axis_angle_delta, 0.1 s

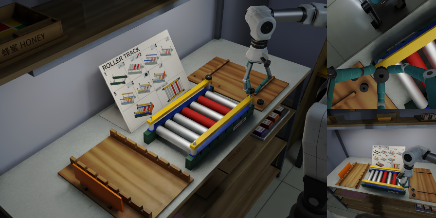R 407 -241 959, 0 1 -100, 92 40 0, 24, tips 0 -18 199, 15 9 199, -17 9 199. Base. Camera -110 939 1815, 51 -61 -61, -77 -64 -1

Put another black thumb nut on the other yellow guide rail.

position: 0.0 0.1 -0.3; rotation: -0.02 -0.02 1.00 6.3; gripper: 0.9; thumb: 0.0 0.9 -0.3; index: -1.2 -0.6 -0.5; middle: 1.4 -0.7 -0.4
